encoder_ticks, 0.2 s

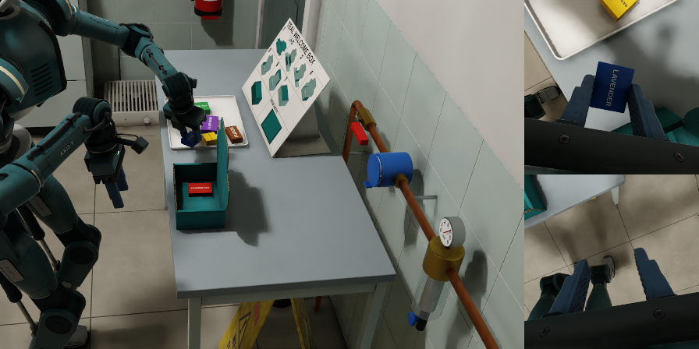R joints 65 76 -59 141 80 -93 62, 332 -270 1025, 21 -1 -98, 0 -100 1, 50. L joints 56 34 -73 104 46 -104 122, 452 187 879, 16 30 -94, 87 -50 -1, 39. Torso joints 439. Base. Camera 561 -1388 1948, 5 80 -60, 100 -1 7
2783,2912,1375,3652,2957,988,2759,50,2683,2438,1217,3231,2567,860,3438,39,439,0,0,2048

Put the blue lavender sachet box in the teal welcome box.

2783,2913,1376,3652,2958,988,2758,50,2729,2351,1167,3175,2561,915,3306,34,438,0,0,2048
